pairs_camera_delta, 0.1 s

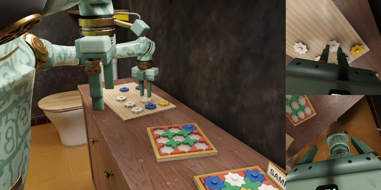R -82 -5 488, 3 93 36, -4 36 -93, 110. L 12 -5 1033, 3 93 36, 87 15 -47, 25. Base. Camera 1169, -3 -93 -36

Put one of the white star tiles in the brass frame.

R: position x=+0 y=+0 z=+0 | L: position x=+0 y=+5 z=+1 | base forward=+0 left=+0 turn_left=+0.0
